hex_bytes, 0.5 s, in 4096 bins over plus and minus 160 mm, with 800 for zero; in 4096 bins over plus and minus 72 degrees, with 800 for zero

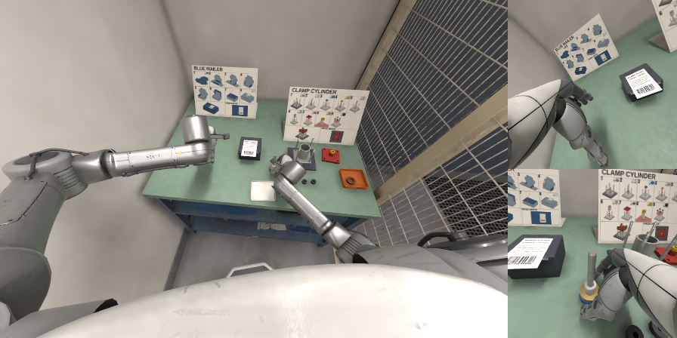R 107 720 527, -45 87 23, 47 1 88, 36, tips 13 14 134, 16 87 136, 7 47 79, -11 43 70. L -173 547 494, 0 100 0, 16 0 -99, 104, tips 9 10 133, 25 -112 135, 6 -113 135, -11 -113 131. Base. Camera 755, 0 82 58, 100 0 0

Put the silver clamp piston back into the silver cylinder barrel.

8047FA5C4800800800A7B7FE80D800800800800800800800800800800800800800800800800000800800800800800800800800800800800800800800800
